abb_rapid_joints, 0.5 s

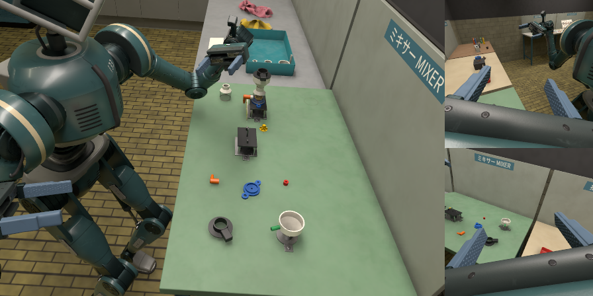R joints 1 36 67 138 -70 85 -36, 305 -334 357, 79 61 -7, 58 -70 42, 110. L joints 32 40 8 115 -52 84 -50, 365 183 357, -2 -100 -7, -96 4 -28, 88. Torso joints 387. Base. Camera 648 -553 775, -24 71 -66, 93 36 5
T_ROB_R: MoveAbsJ [1.4,36.3,66.8,138.5,-70.3,84.8,-35.8], vmax, fine, tool0;
T_ROB_R: g_MoveTo 110.0;
T_ROB_L: MoveAbsJ [31.9,40.1,8.1,115.1,-51.5,83.7,-50.0], vmax, fine, tool0;
T_ROB_L: g_MoveTo 87.6;
Set_torso [386.6];
Set_base [0.0,0.0,0.0];

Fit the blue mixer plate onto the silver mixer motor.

T_ROB_R: MoveAbsJ [1.4,36.4,66.7,138.4,-70.4,84.7,-35.8], vmax, fine, tool0;
T_ROB_L: MoveAbsJ [18.1,48.3,5.4,130.9,-83.0,57.4,-15.3], vmax, fine, tool0;
T_ROB_L: g_MoveTo 53.6;
Set_base [-0.3,0.2,0.0];
